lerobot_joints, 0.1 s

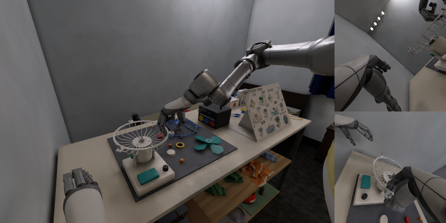R joints 71 63 -92 132 28 -46 69, 548 -95 192, 8 5 -100, 75 66 10, 23, tips 15 31 134, 27 70 136, 8 70 136, -12 47 60. L joints -15 18 -15 125 -13 -18 14, 544 256 157, 81 -3 -59, -56 29 -78, 104, tips 9 10 133, 25 -112 135, 7 -113 135, -11 -113 131. Torso joints 761. Base. Camera 210 315 507, 60 -69 -39, -76 -65 -1
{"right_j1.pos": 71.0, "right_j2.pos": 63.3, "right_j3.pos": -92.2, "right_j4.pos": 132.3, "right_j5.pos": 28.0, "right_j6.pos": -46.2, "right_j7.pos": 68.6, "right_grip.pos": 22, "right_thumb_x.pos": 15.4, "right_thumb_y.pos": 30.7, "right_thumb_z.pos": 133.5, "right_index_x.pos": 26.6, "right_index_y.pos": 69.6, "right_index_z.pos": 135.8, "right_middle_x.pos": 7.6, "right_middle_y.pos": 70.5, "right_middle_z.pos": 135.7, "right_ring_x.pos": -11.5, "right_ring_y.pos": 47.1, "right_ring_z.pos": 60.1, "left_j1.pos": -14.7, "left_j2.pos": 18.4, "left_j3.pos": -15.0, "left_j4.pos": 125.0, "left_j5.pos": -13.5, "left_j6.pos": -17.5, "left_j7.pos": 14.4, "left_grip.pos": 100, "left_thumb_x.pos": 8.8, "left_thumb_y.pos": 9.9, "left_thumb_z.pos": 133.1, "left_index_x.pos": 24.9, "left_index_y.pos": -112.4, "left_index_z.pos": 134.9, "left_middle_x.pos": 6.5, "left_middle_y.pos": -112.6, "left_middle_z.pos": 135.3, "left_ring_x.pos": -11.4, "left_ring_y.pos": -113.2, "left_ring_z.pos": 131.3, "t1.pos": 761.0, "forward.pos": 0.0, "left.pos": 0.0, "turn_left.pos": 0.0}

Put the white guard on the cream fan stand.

{"right_j1.pos": 69.5, "right_j2.pos": 62.9, "right_j3.pos": -92.1, "right_j4.pos": 131.6, "right_j5.pos": 26.3, "right_j6.pos": -46.0, "right_j7.pos": 68.8, "right_grip.pos": 8, "right_thumb_x.pos": 19.3, "right_thumb_y.pos": 62.7, "right_thumb_z.pos": 120.5, "right_index_x.pos": 23.4, "right_index_y.pos": 50.9, "right_index_z.pos": 129.3, "right_middle_x.pos": 6.0, "right_middle_y.pos": 52.0, "right_middle_z.pos": 127.5, "right_ring_x.pos": -11.5, "right_ring_y.pos": 47.2, "right_ring_z.pos": 60.1, "left_j1.pos": -14.7, "left_j2.pos": 18.4, "left_j3.pos": -15.0, "left_j4.pos": 125.0, "left_j5.pos": -13.5, "left_j6.pos": -17.5, "left_j7.pos": 14.4, "left_grip.pos": 100, "left_thumb_x.pos": 8.8, "left_thumb_y.pos": 9.9, "left_thumb_z.pos": 133.1, "left_index_x.pos": 24.9, "left_index_y.pos": -112.5, "left_index_z.pos": 134.8, "left_middle_x.pos": 6.5, "left_middle_y.pos": -112.5, "left_middle_z.pos": 135.3, "left_ring_x.pos": -11.4, "left_ring_y.pos": -113.2, "left_ring_z.pos": 131.3, "t1.pos": 761.0, "forward.pos": 0.1, "left.pos": 0.0, "turn_left.pos": 0.0}
